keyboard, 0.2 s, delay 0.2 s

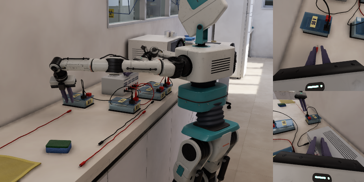R -64 483 2171, -73 50 -46, -53 0 85, 20. L -366 543 1755, 11 87 48, 99 -8 -8, 20. Base. Camera 1538, 0 27 96, 100 -1 0

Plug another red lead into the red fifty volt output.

L> a1 e1
